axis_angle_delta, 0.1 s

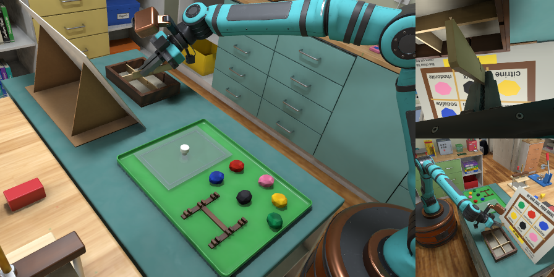R 878 -500 100, 74 22 -64, -42 88 -19, 3. Base. Camera 910 406 600, -22 -74 -63, -98 18 12

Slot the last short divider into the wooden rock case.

position: 1.0 -3.6 -2.4; rotation: -0.03 -0.34 0.94 5.8; gripper: 0.0
base: 0.0 0.0 0.0
